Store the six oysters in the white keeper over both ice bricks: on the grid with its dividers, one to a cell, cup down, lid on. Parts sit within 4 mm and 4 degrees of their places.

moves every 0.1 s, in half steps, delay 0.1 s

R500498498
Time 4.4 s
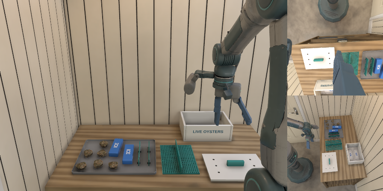C520 R565605457500600499407500536090e567493374

B504501500
B513505500
R502498500 B526509500
B539513499
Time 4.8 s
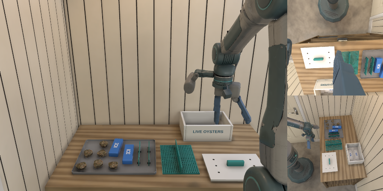C520 R565605460500600500407500536090e567493376

B549517499
B555519499
B558520499
B558520499
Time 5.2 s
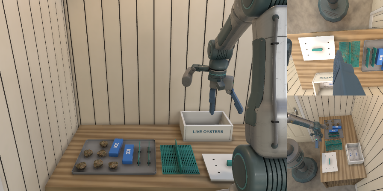C520 R567605483500600499407500536090e568493397

B554519499
B547516500
B538513500
B526509500
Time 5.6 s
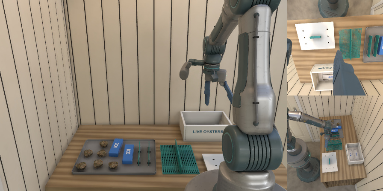C520 R567605507500600499407500536090e569493421

B512504499
hold
hold
hold
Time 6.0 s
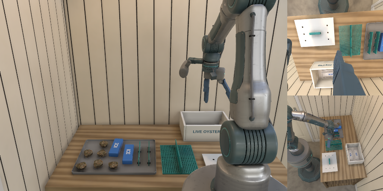C520 R568605511500600500407500536090e569493427

hold
hold
hold
hold
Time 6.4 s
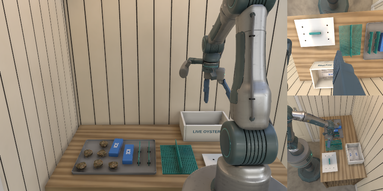C520 R568605511500600499407500536090e569493428

R502500496
R502512498e500514504
R500528498e500532504
R500542498e500544504
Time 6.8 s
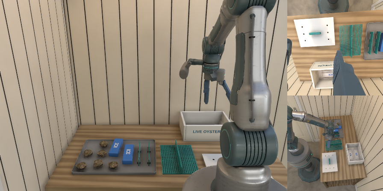C520 R568607511500600499407500536090e569494428

R500550498e501546506
R502550498e501546508
R502544496e500544504
R500538496e500542502
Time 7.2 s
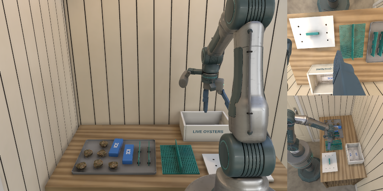C520 R568618511500600499407500536090e569503429

R500536496e500542502
R500532498e500542500
R502522498e500538496
hold
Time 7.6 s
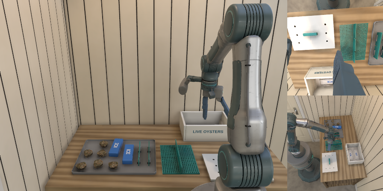C520 R568626511500600499407500536090e569512429

hold
hold
hold
hold
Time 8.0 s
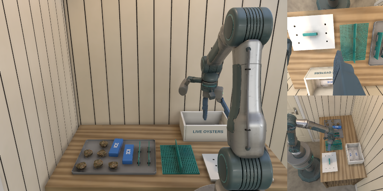C520 R568626511500600499407500536090e569515428

R480496500502500500500
R452496504506498501495
R419506510514494500500
R393520515520492502488
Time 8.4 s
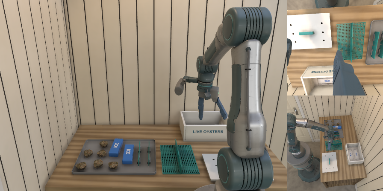C520 R561626512500600503406499535090e568515428

R375530519527490505500
R372534522527488507492
R371536518523484507500
R373538517517482510493
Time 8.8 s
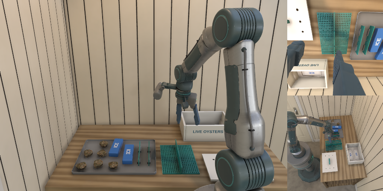C520 R535633516497598520404491527070e562515428

R373542515509482509500
R375544513501482506494
R375546513490482501500
R376546511484484498500
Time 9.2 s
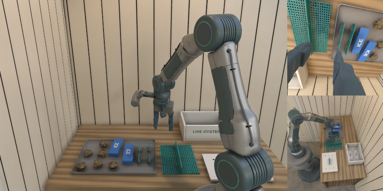C520 R508643520490597523402487514057e552519438

R378550509479486494500
R382552508477486491500
R388556509478488489500
R398556508482492488500
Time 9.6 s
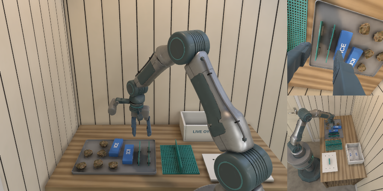C520 R482654522496600506400495505057e534532453

R428550505489496493500
R458538503
R484518500
hold
